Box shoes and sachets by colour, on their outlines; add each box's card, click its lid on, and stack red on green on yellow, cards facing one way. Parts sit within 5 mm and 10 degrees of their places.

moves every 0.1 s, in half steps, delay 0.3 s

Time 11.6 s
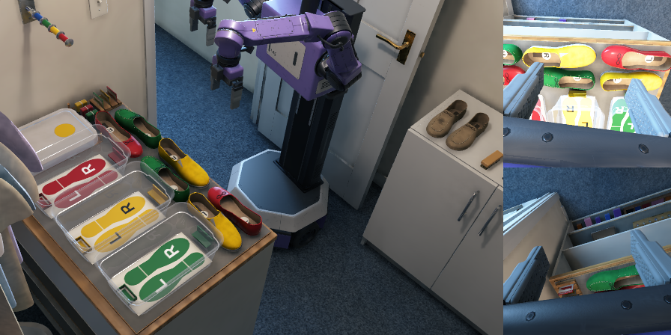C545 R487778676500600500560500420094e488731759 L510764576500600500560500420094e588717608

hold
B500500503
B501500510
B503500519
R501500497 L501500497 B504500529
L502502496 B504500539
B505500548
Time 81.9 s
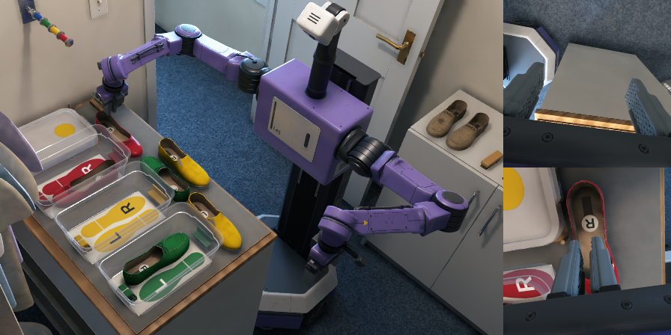C545 R414819611482597517570500571013e475776667 L582807452500600500429500429094e661764478

R503522498
R505546497
R506566499
R504570500
R500566504
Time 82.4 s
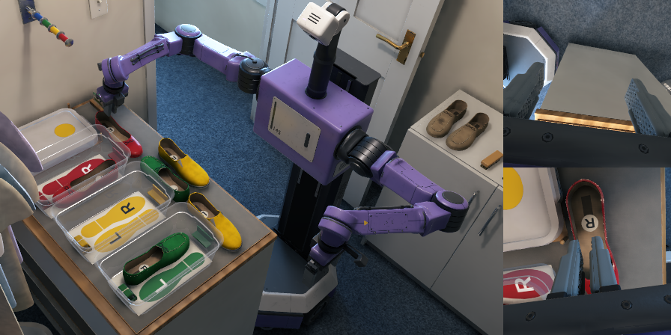C545 R414821611482597517570500571013e475776667 L582807452500600500429500429094e661764478

R495560508
R492554510
R492548510
R494530506
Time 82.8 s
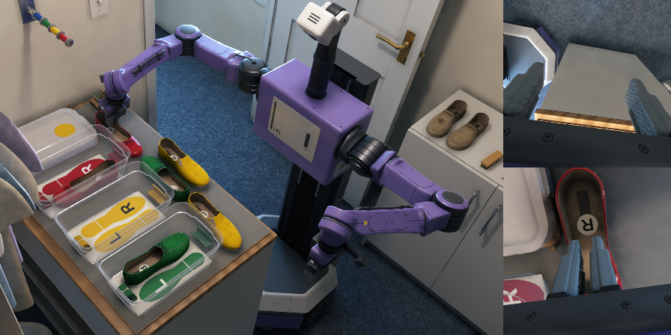C545 R415833611482597518570500572013e475778668 L582807452500600500429500429094e661764478

R498514501500502500527
R500502500
hold
R500498500
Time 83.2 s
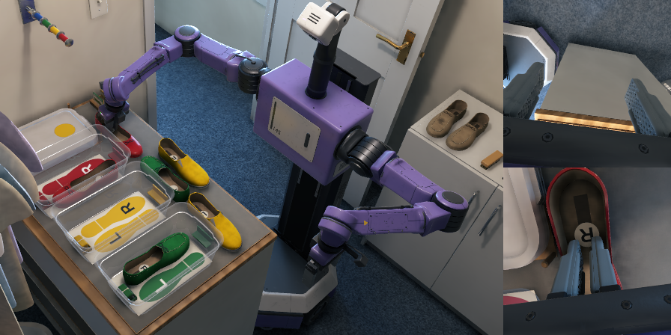C545 R413840612482597517570500571013e475778668 L582807452500600500429500429094e661764478

hold
hold
hold
hold
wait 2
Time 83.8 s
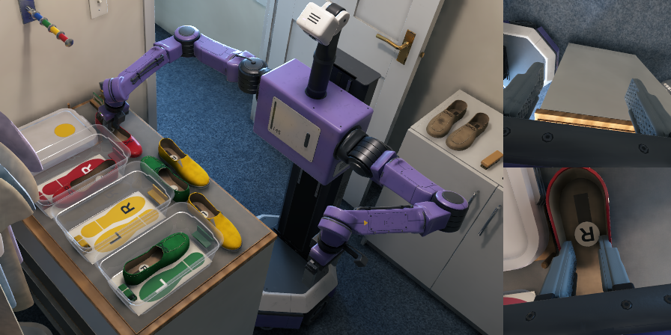C545 R413840612482597518571500571028e475779668 L582807452500600500429500429094e661764478

hold
R501470502
R501440502
R501406502
R500390500499498498500
R500386500
R499390498500494500500
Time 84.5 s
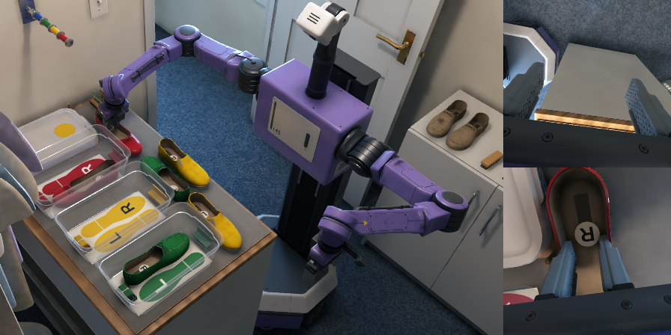C545 R413836612482597518571500571028e475778668 L582807452500600500429500429094e661764478

R496406493500480500500
R492420484500466500500
R485442467500458500500e484498477
R478460453500456500500e477500467
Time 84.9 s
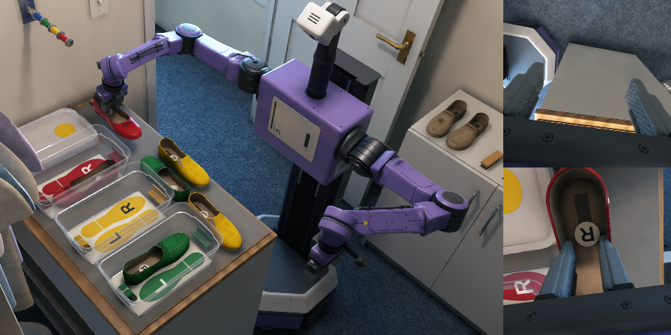C545 R413817612482597517569500572028e475776668 L582807452500600500429500429094e661764478

R472480440500454500500e474502462
R471490433500454500500e473502456
R471498433500454500500
R471500433498454501500
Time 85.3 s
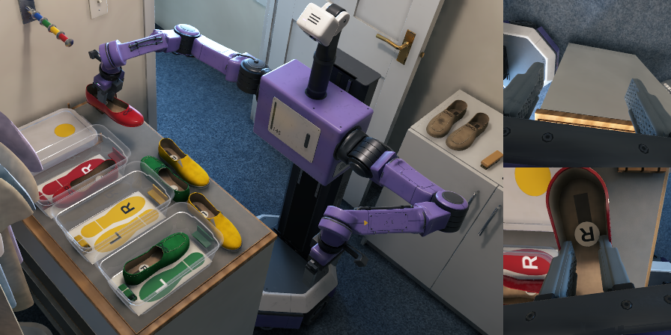C545 R411805607479597512551500586028e472775664 L582807453500600500429500429094e661765478

R471500433498454501500
R470500432498454501500
R470500432500454500500
R470500432499454503500
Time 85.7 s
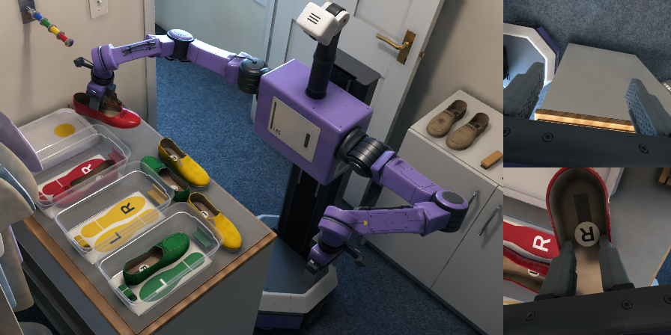C545 R405804596477597506524500597028e468775656 L582807452500600500429500429094e661764478

R473500432498454501500
R473500432498454501500
R473498432500454500500
R471500433499454503500e489506432 Le500500500
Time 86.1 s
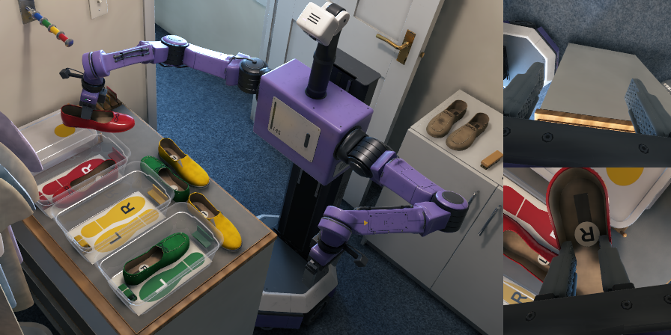C545 R400804583476597499496500600028e464776646 L582807452500600500429500429094e661764478

R471498433499454503500
R471500433498454501500
R473500432500454500500
R473504432498456501500
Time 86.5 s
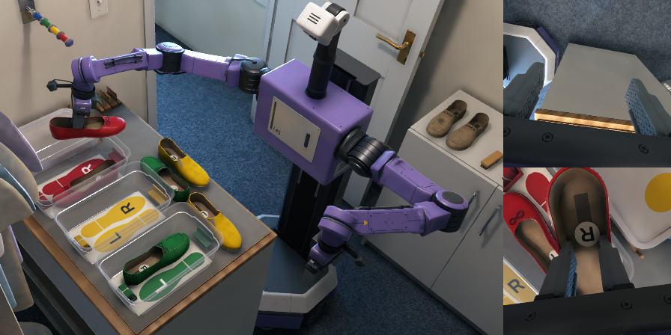C545 R395804571477597492467500595028e462776635 L582807452500600500429500429094e661764478

R475516436499458503500
R476530442499464503500
R482548459501476502500
R487556475
